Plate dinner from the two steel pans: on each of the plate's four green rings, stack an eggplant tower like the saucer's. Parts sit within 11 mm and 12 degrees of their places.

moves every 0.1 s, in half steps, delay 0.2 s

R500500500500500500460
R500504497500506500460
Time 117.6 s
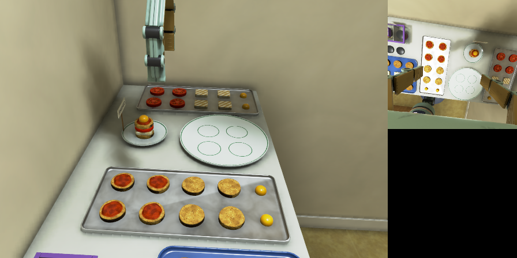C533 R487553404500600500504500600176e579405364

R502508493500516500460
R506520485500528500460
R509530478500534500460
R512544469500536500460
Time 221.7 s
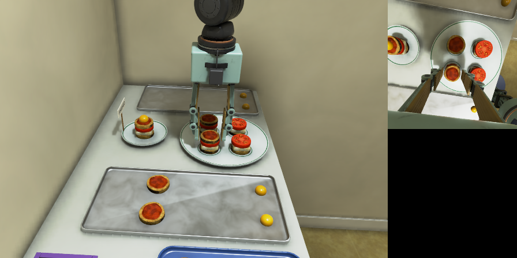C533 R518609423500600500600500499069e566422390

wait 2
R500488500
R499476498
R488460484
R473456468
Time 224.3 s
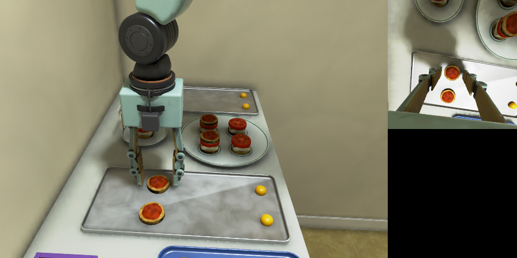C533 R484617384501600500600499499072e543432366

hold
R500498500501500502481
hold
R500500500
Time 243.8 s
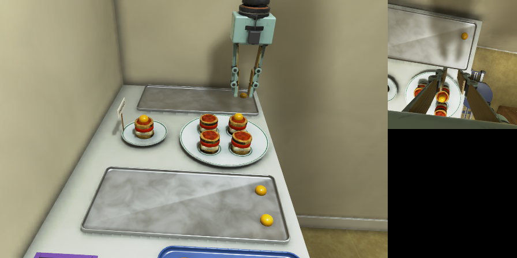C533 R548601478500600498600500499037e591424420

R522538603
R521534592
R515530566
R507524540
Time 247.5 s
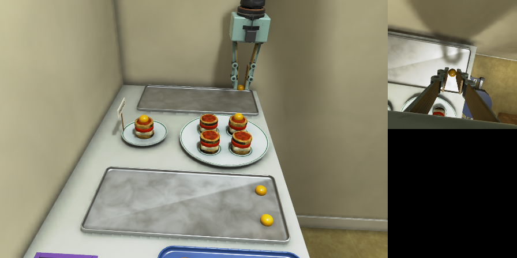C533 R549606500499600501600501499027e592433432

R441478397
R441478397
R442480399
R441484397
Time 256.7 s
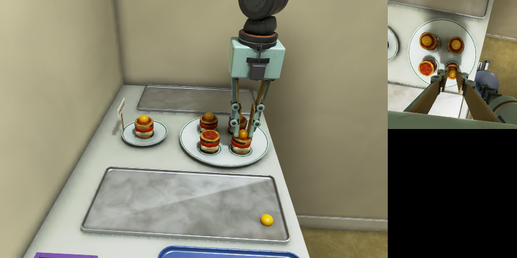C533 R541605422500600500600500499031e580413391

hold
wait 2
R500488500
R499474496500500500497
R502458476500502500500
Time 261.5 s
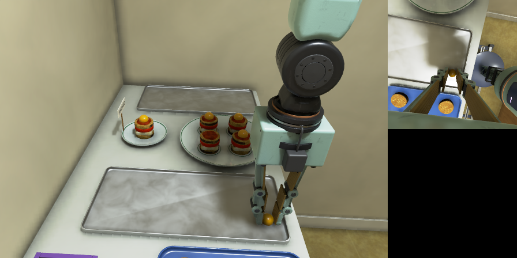C533 R547617358500600500600500499027e560415355

R465448576
R456466598
R450480610
R450480610
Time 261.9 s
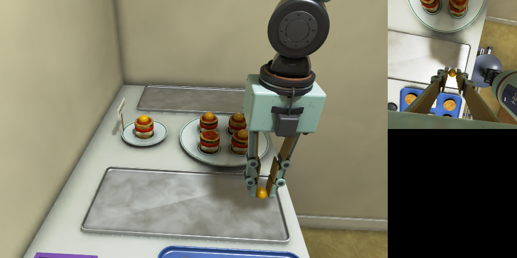C533 R542605369500600500600500499027e573407358

R450478610
R450480610
R451480611
R452482610
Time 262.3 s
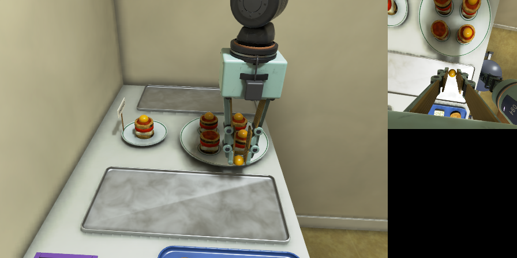C533 R531601391501600498600499499027e575409369

R451490609
R455498601
R464506579
R477506552
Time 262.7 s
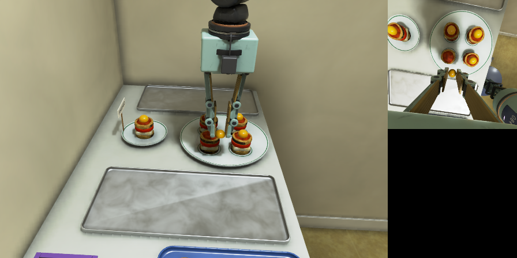C533 R522597413501600498600499499027e575412380

R488506527
hold
hold
hold
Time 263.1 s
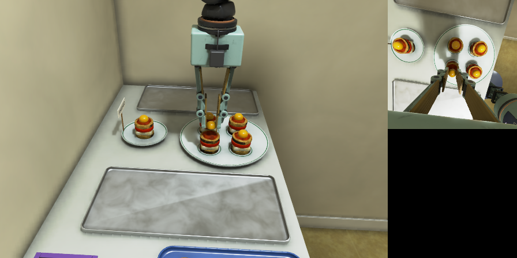C533 R518598422501600499600499499027e572416386

R500514500
R500528500501500502500
R500534500
R500526500
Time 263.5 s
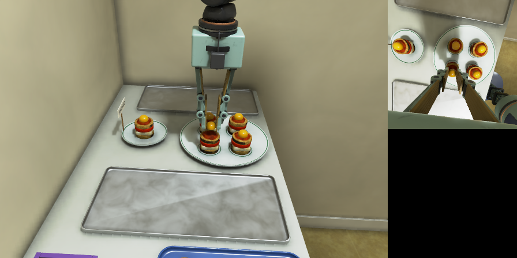C533 R518600422500600500600500499027e572416386

R500514500
R500508500500500500515
hold
hold
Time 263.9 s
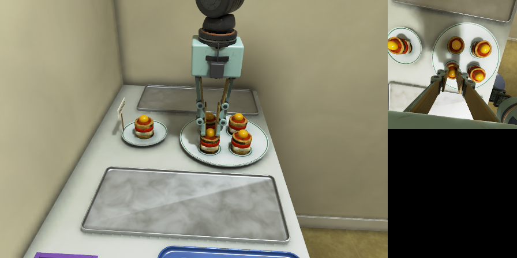C533 R518605422500600500600500499027e569419388

hold
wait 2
R500490500
R501476502500500500540
R504450502500500500540
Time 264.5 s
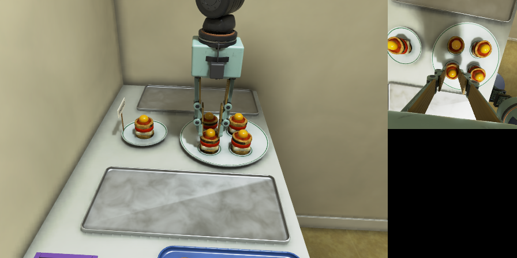C533 R518605422500600500600500499042e569419389

R509432506500500500540
R529416516500500500540
R549410529500500500540
R565408537499500498540
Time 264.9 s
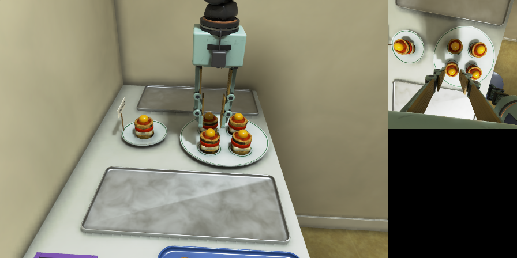C533 R518596423500600500600500499054e575414385

R565414537499500498540
R558426534500500497540
R550438527500500497539
R534456519
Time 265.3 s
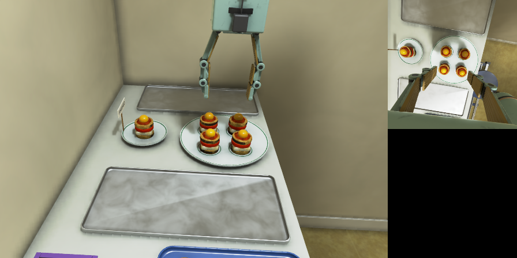C533 R530578429498600500600502499111e592404381

R521474514
R510490507
hold
R500500500
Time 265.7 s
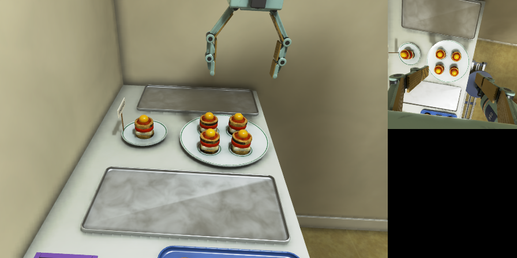C533 R538567434498600500600502499150e601399378

hold
hold
hold
hold
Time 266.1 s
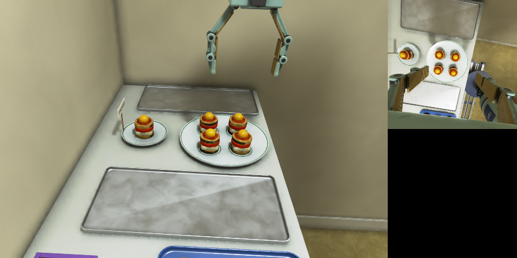C533 R538567434500600500600500499150e601399378

hold
hold
hold
hold
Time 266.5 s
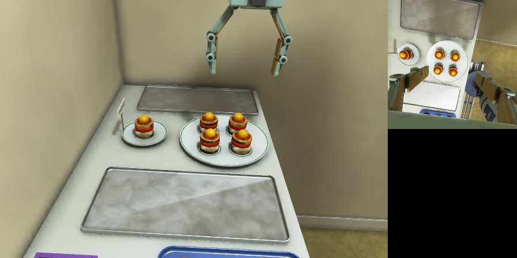C533 R538567434500600500600500499150e601399378

hold
hold
hold
hold
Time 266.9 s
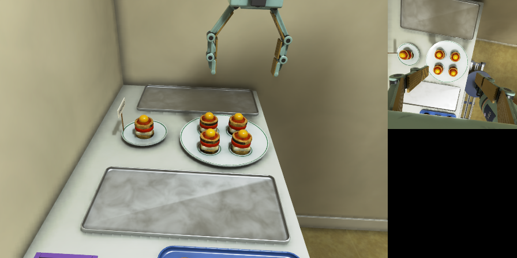C533 R538567434500600500600500499150e601399378

done
